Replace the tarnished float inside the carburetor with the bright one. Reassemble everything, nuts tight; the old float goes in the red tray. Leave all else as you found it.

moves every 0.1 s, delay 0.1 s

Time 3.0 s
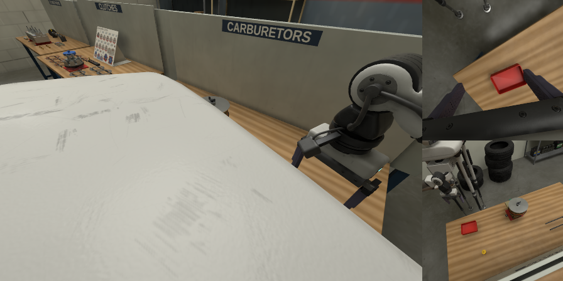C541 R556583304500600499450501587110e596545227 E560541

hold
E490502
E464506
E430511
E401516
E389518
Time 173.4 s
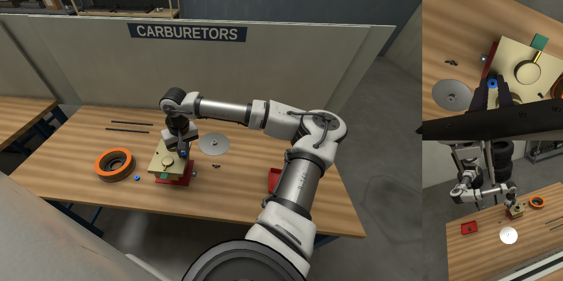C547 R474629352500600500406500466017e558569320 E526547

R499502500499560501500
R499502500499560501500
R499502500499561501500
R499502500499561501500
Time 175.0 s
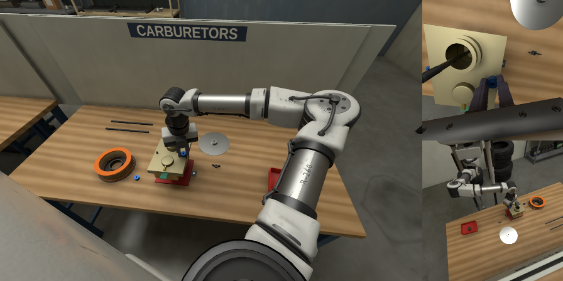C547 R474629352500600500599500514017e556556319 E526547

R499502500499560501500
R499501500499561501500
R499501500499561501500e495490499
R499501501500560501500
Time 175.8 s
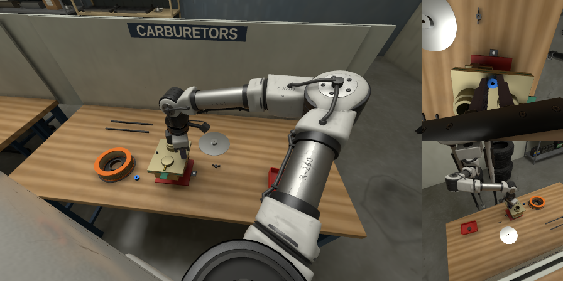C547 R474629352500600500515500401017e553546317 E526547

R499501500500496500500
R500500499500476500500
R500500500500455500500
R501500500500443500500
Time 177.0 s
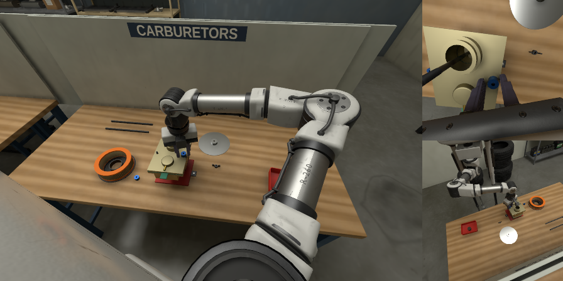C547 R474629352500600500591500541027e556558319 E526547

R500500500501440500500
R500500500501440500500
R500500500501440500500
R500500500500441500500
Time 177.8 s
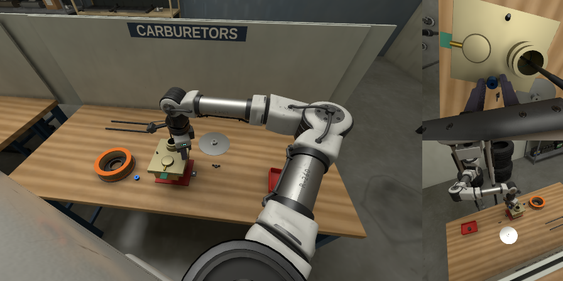C547 R474629352500600500449500586027e557565320 E526547

R500501500500441499500
R500500500500440500500
R500500500500440500500
R500500500501440500500
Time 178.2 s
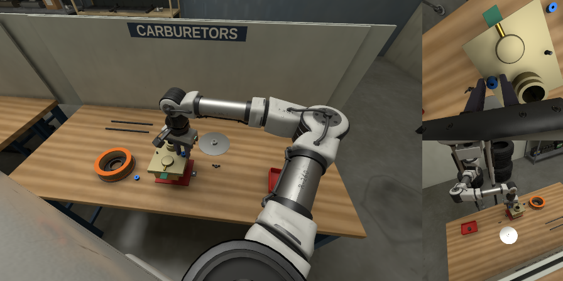C547 R474629352500600500402500520027e558567320 E526547

R500500500501441500500
R501500500501441500500
R501500500500444500500e499507501
R500500500500463500500
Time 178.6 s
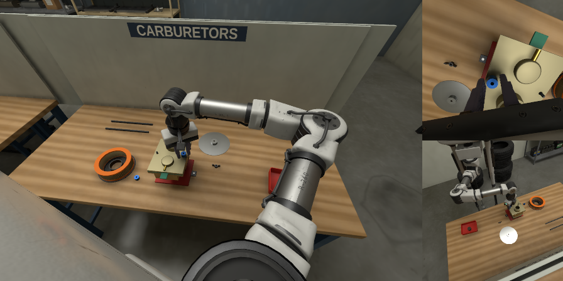C547 R474629352500600500414500449027e558569320 E526547

R499500500500485500500
hold
hold
R500500500500500500473
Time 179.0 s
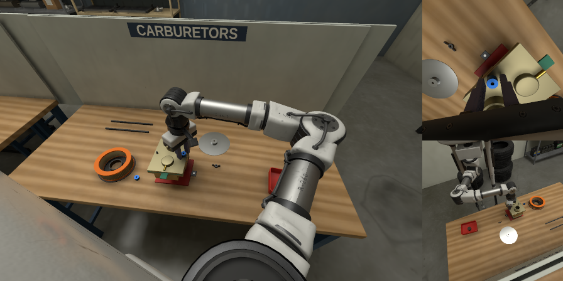C547 R474629352500600500435500424027e558570320 E526547

hold
hold
hold
R500500500500504500500
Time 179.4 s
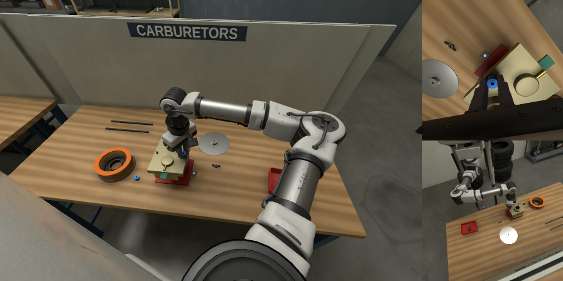C547 R474629352500600500435500424018e558570320 E526547

R500500500500524500500
R500500500500545500500
R500500500499557500500
R500500500499559500500e500498500
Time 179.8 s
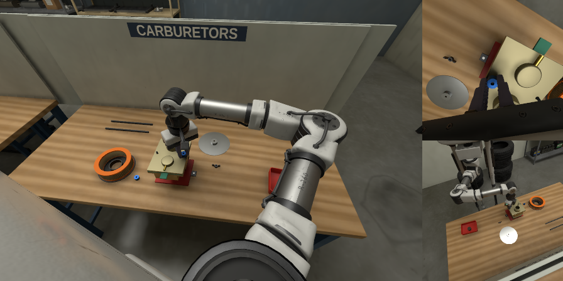C547 R474629352500600500406500466017e558569320 E526547

R500500500499560500500
R500500499499560500500
R499500499499560500500
R499500499499559501500
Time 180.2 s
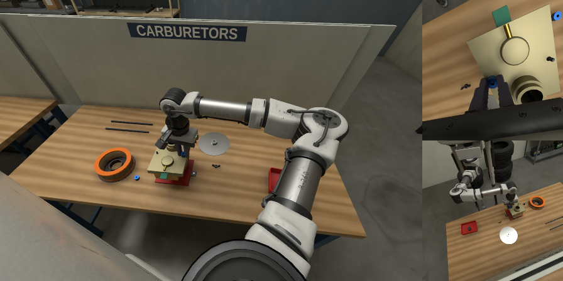C547 R474629352500600500408500538017e557568320 E526547

R499500500499559501500
R499500500499560501500
R499500500500560501500
R499500500500560501500e500496499
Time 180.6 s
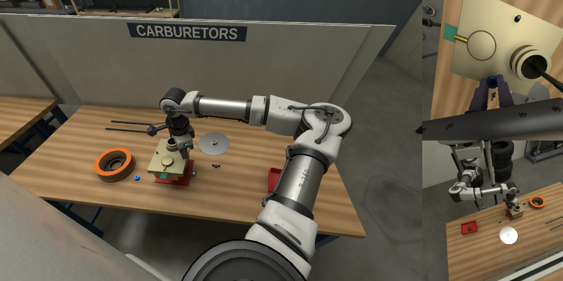C547 R474629352500600500476500597017e557563320 E526547

R498500500500559501500
R498500500500560501500
R498500501500560501500
R498500501500560501500
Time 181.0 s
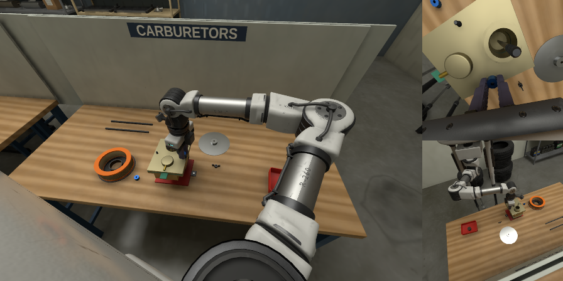C547 R474629352501600500556500583017e557561319 E526547

R498500501500559501500
R498500501500559501500
R499500501500560501500
R499500501500560501500
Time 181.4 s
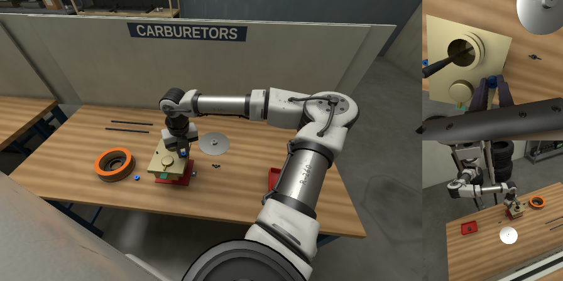C547 R474629352501600500597499524017e556557319 E526547

R499500501500560501500
R499500501500560501500e497492499
R499500501500560501500
R499500501500560501500
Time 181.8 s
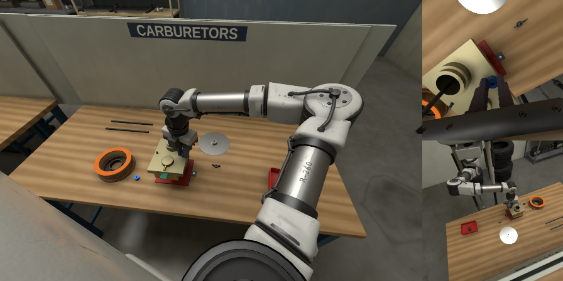C547 R474629352501600500576499435017e555552318 E526547

R499500501500559501500
R499500501500556501510
R499500501500537501500
hold
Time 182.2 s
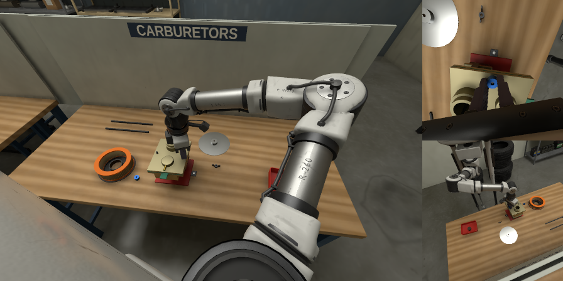C547 R474630352501600500514499401017e553547317 E526547

hold
hold
hold
R501500500500496500500
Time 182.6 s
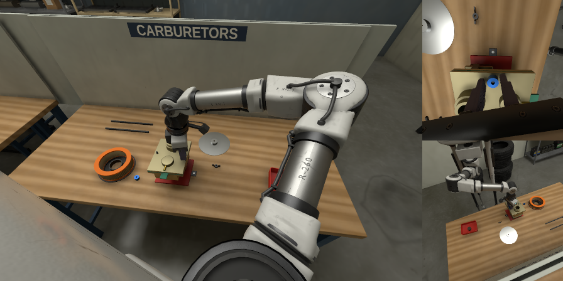C547 R474630352500600500512500401027e553547317 E526547

R501500500500477500500
R500500500501455500500
R500500500501443500500
R500501500500441500500
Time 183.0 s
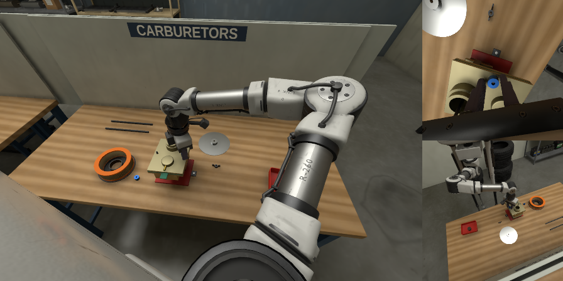C547 R474629352500600500551500414027e554549318 E526547

R501500500500441500500
R500500500501440500500
R500500500501440500500
R499500500501440500500
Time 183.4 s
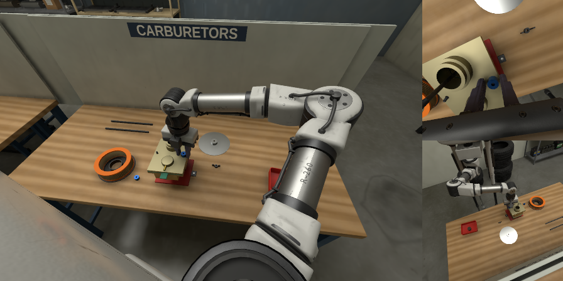C547 R474630352500600500600500491027e556555318 E526547

R500500500501440499500
R500501499501440499500
R500500500500441500500
R500500500500441500500
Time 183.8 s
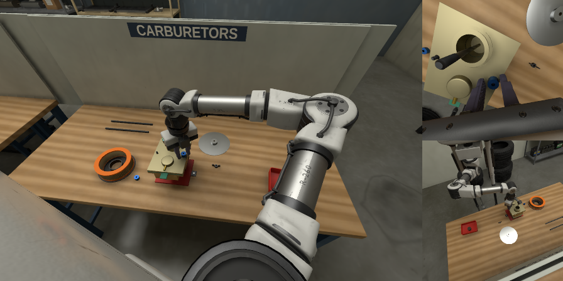C547 R474630352500600500580500560027e556558319 E526547

R500500500500440500500
R500500500501440500500
R500500500501440500500
R500500500501441500500
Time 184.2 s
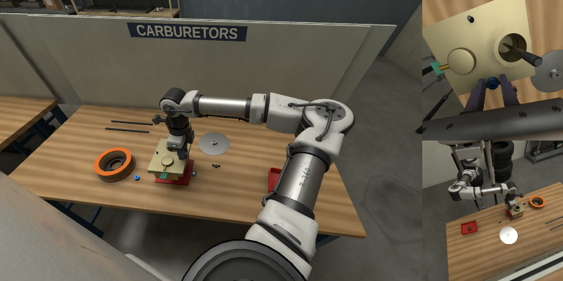C547 R474630352500600500499500600027e557563319 E526547

R500500500500441499500
R501500500500440499500
R500500500500440500500
R500500500500440500500
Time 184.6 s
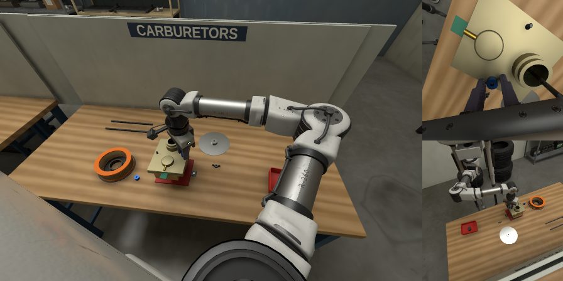C547 R474629352500600500425500566027e557566320 E526547

R500500500501441500500
R500500500501440500500
R500500500500440500500
R500500500500440500500
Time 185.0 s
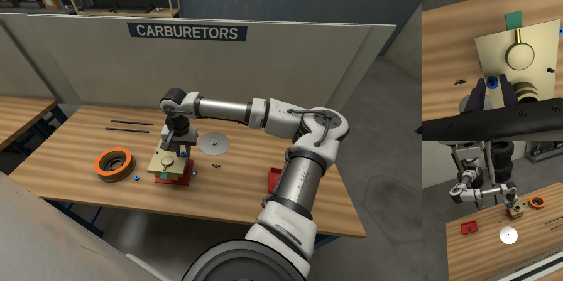C547 R474629352500600500401500488027e558568320 E526547

R500501500501441500500
R500501500501444500500
R500500500500464499500e500506501
R500500500500485499500
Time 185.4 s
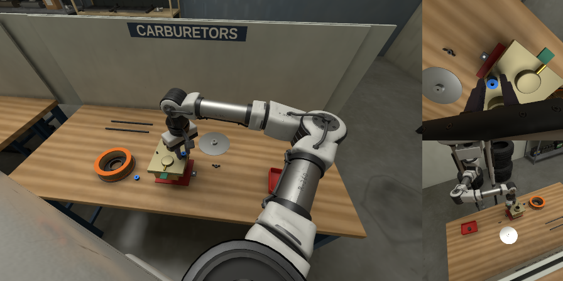C547 R474630352500600500433500426027e558570320 E526547

R500500500
hold
R500500500500500500473
R500500500
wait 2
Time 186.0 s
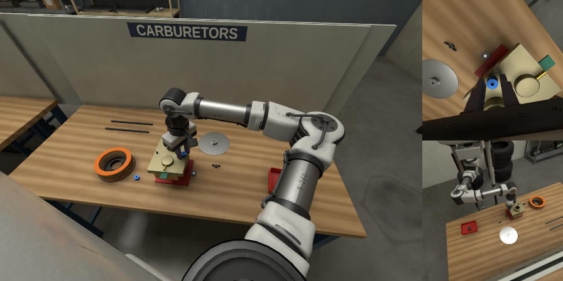C547 R474630352500600500435500424027e558571320 E526547

hold
hold
R500500500500504500500
R500500500500524500500
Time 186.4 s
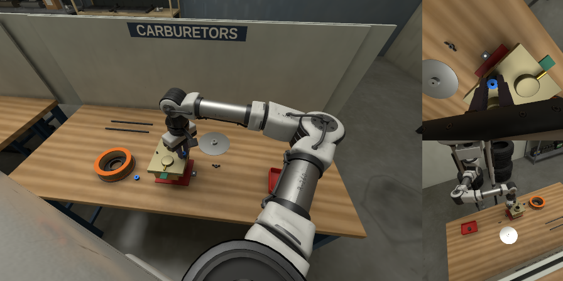C547 R474630352500600500435500424017e557571320 E526547

R500500500500545501500
R500500500500557501500
R500500500499559501500
R500500500499560501500
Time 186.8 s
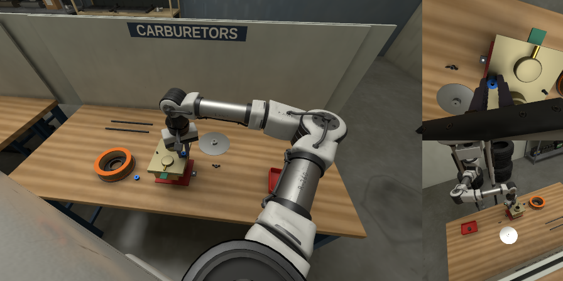C547 R474630352500600500401500486017e558569320 E526547

R499500500499560501500
R499500500499560501500e499497500
R499500500499559501500
R499499500500559501500
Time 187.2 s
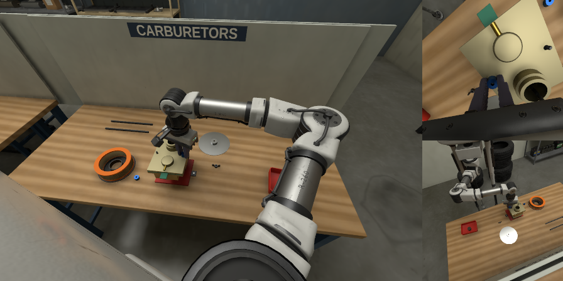C547 R474630352500600500424500565017e557566320 E526547

R499499500500560501500
R499499500500560501500
R499499500500560501500
R499499500500560501500e498495500
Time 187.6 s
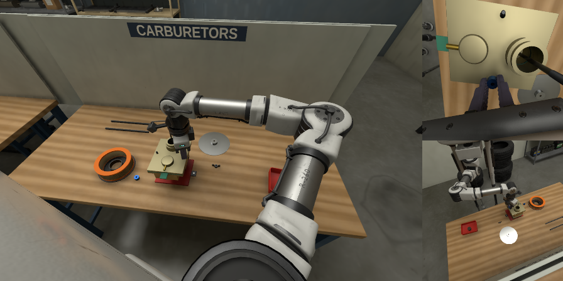C547 R474630352500600500497500600017e557563319 E526547

R499499500499560501500
R499499501499559501500
R499499501500559501500
R499499501500560501500
